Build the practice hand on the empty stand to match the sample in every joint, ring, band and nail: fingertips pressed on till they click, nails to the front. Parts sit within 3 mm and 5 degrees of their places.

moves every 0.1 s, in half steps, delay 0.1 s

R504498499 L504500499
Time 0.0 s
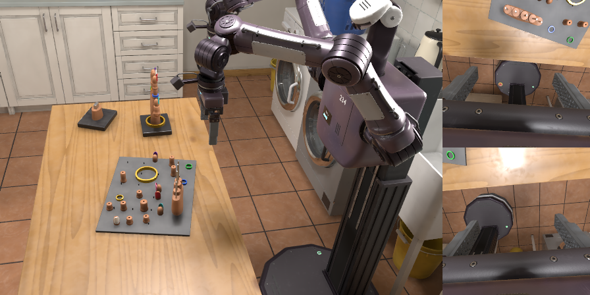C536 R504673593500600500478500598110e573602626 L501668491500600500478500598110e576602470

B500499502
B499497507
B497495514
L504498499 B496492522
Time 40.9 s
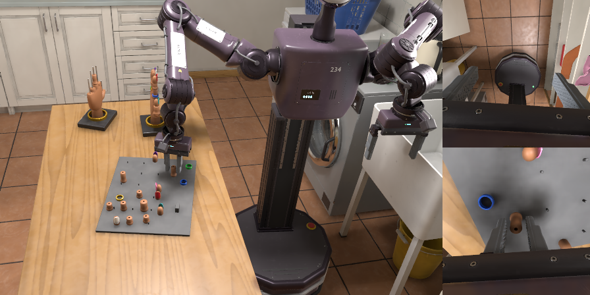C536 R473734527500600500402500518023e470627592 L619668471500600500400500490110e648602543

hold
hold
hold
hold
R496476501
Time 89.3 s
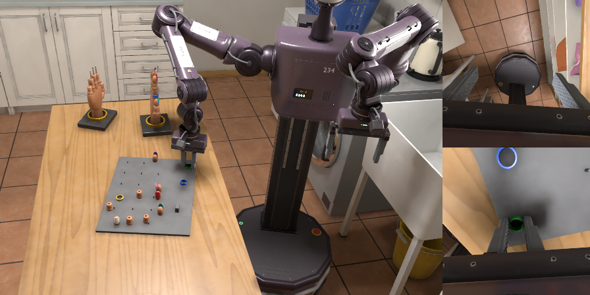C536 R485739538500600500402500517022e464634600 L593668468500600500401500510110e636602533

R467438525502500499500
R442436539504500499500
R426440547506502498500
R420444550506500500500
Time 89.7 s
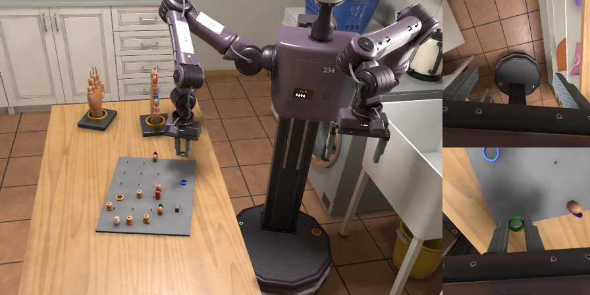C536 R476725544500600502402500518022e473620611 L593668468500600500401500510110e636602533

R419448552506500500500e540458526
R419450552506500500500e536462516
R421450551506500500500e520480514
R419450552506500500500e508494510
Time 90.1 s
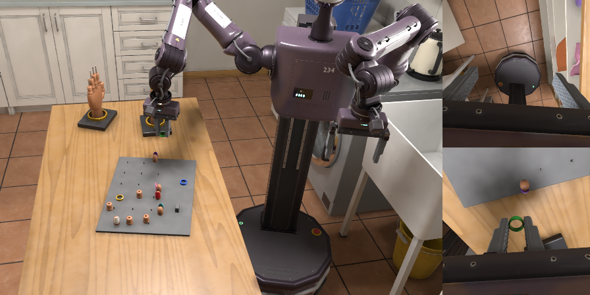C536 R460715554501600506402500518022e480614616 L593668468500600500401500510110e636602533

R420452554506500500500
R418452555508500499500
R418454555509500501500
R419456552509500501500
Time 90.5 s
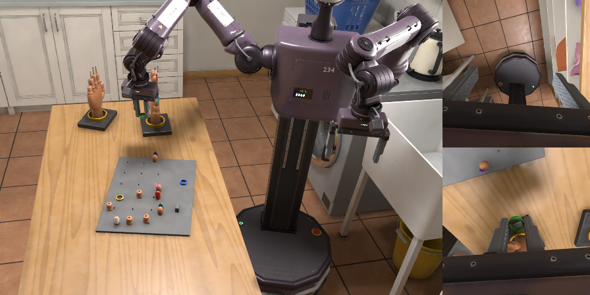C536 R439704568503599511402501518022e483609615 L593668468500600500401500510110e636602533

R418458555508500499500e501478446
R416458555506500500500e498482439
R416458555506500500500e488494436
R416460555506500500500e481508432
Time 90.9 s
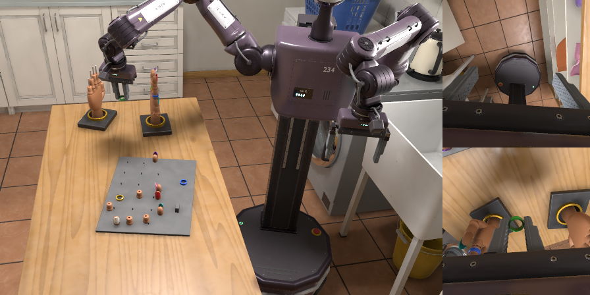C536 R423695578504599516402501518022e483606606 L593668468500600500401500510110e637602533

R416462555505500502500e472518427
R416466554504500500500
R419470552504500500500
R427478549505500502500
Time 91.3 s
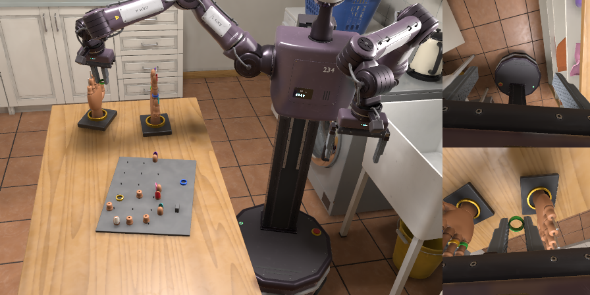C536 R404687590505598520402501518022e478610591 L593668468500600500401500510110e637602533

R448494537505500502500
R473508523
R492508512
R500500504501500502500
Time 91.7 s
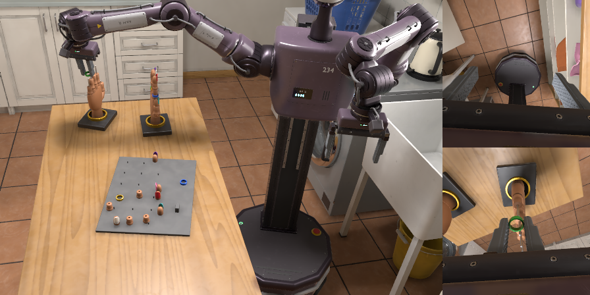C536 R391686597505597523402500517022e471620582 L593668468500600500401500510110e637602533

hold
hold
hold
hold
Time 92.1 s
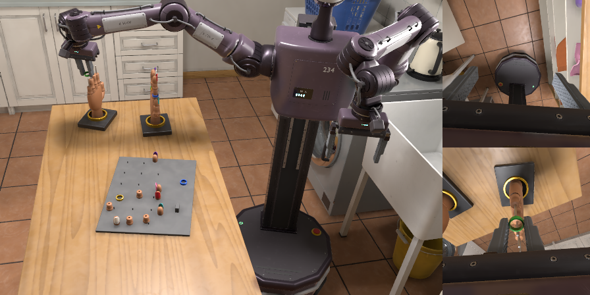C536 R391686598504597524402500517022e470621582 L593668468500600500401500510110e637602533

R506500504
hold
hold
hold
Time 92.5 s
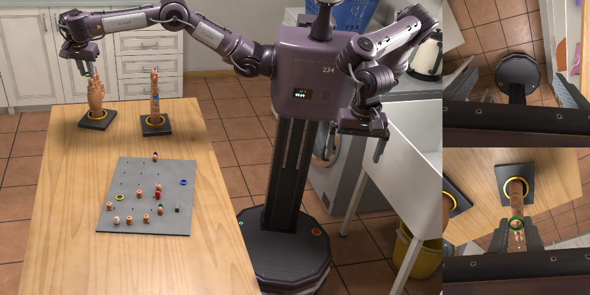C536 R391687598504597524402500517022e470620582 L593668468500600500401500510110e637602533

hold
R501516497
R500534496
R503542497
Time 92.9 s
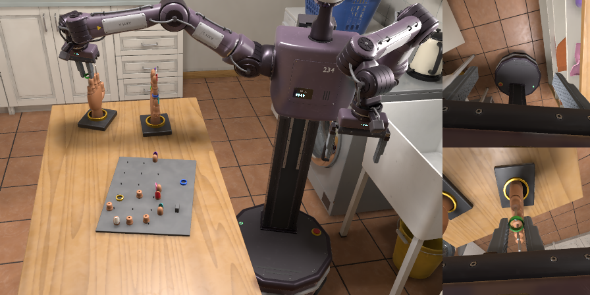C536 R391689597504597524402500518022e470621582 L593668468500600500401500510110e637602533

R504540500500500500500
R505530502
R503516503
R503506503
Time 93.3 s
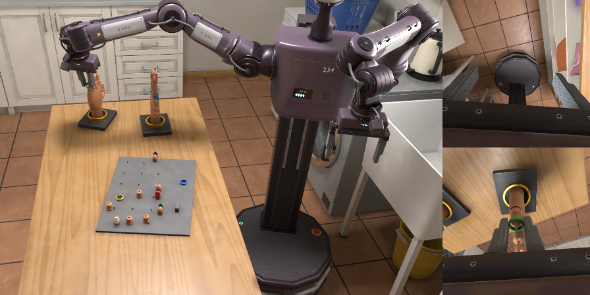C536 R391697597504597524402500518022e468623585 L593668468500600500401500510110e637602533

R505502507
R505500509
R505500507
R503502503
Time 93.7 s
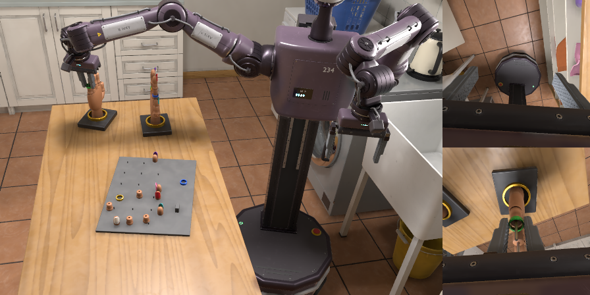C536 R391698598504597524402500518022e468623586 L593668468500600500401500510110e637602533

R503506501
hold
hold
hold
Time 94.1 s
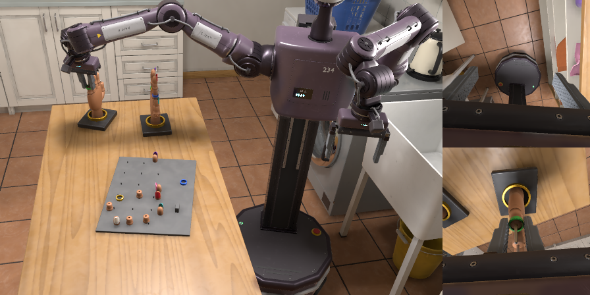C536 R391699598504597524402500518022e468624586 L593668468500600500401500510110e637602533

hold
hold
R504496500
hold
R505498502
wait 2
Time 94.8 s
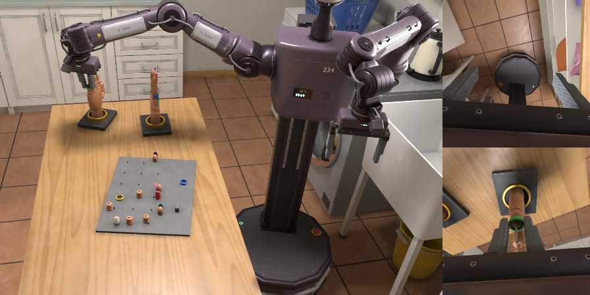C536 R391699597504597524402500518022e468624586 L593668468500600500401500510110e637602533

R503500503490500502500
R504506500478500504500
R505510502472500504500
R503512503474500504500
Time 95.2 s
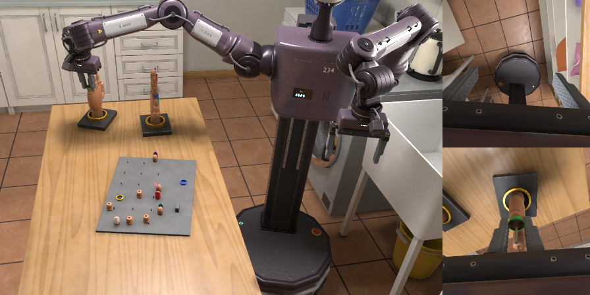C536 R391700597503599516402500518022e469622592 L593668468500600500401500510110e637602533

R503512503480500503500
R503508501488500502500
R502504499
R503502501
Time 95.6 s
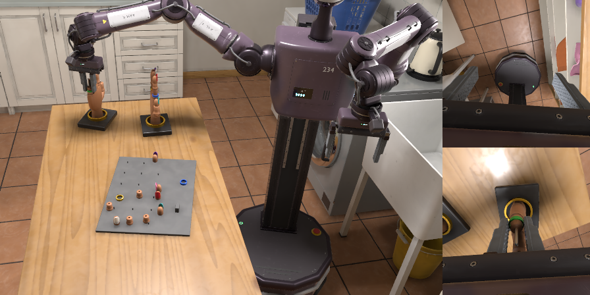C536 R391703598501600500402500518022e469623603 L593668468500600500401500510110e637602533

hold
hold
R503498503
hold
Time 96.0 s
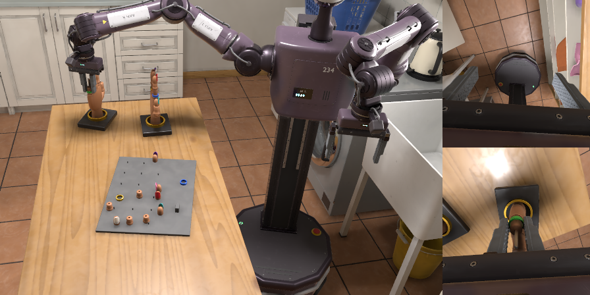C536 R391703597501600501402500518022e469623604 L593668468500600500401500510110e637602533

R503498501498500501510
hold
R505498502
hold
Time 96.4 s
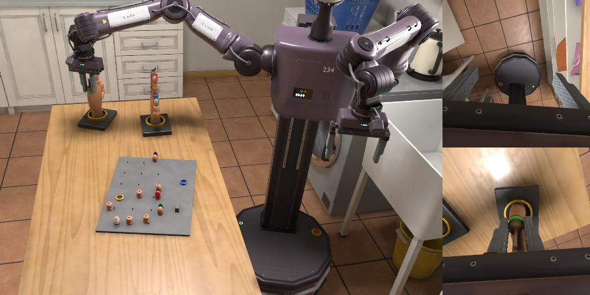C536 R391703597500600500402500518022e469623604 L593668468500600500401500510110e637602533

hold
hold
R503494501
R503474501
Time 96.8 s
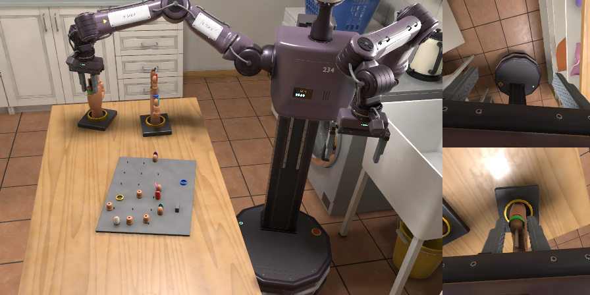C536 R391703598500600500402500518032e469623604 L593668468500600500401500510110e637602533

R503450503
R505422502
R511408496
R530424478
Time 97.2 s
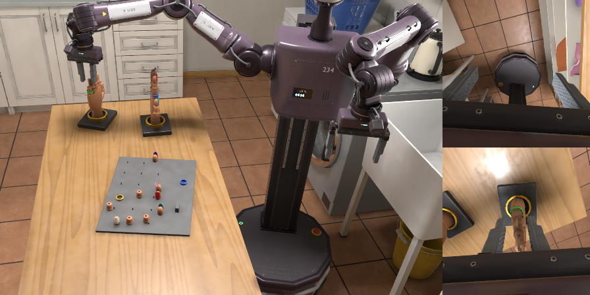C536 R391690597500600500402500518032e471619601 L593668468500600500401500510110e637602533

R553454459
R570486443
R581508437e533472547
R582522434
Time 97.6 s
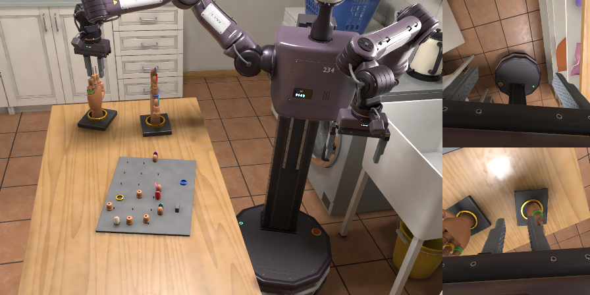C536 R403683587500600500402500518032e478610603 L593668468500600500401500510110e637602533

R582528434
R579530433
R579530433
R582530434
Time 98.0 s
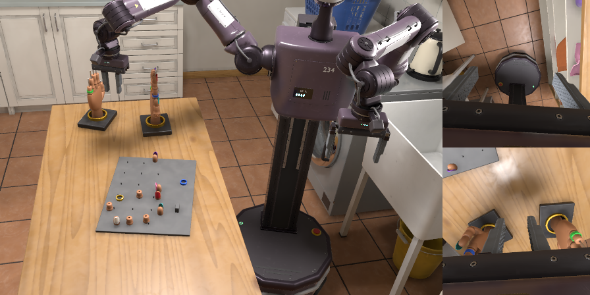C536 R420689572500600500402500518032e483609614 L593668468500600500401500510110e636602533

R582532434500500500500
R580532435
R578534436e481516490
R578536436
